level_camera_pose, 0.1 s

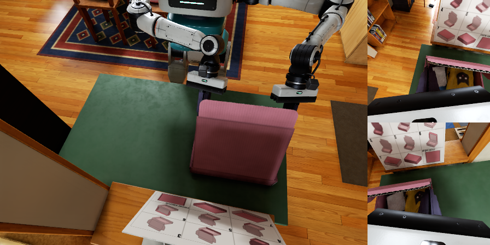R 30 669 380, -14 81 -56, -89 14 43, 2. L 314 677 327, -7 81 -58, -99 -14 -8, 2. Base. Camera 903, -4 87 49, 100 5 0
R507667345486581444411514543002 L579669332493581442401486492002 B500500500

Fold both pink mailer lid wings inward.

R508668344484581444416519550004 L577670332494582443403481483003
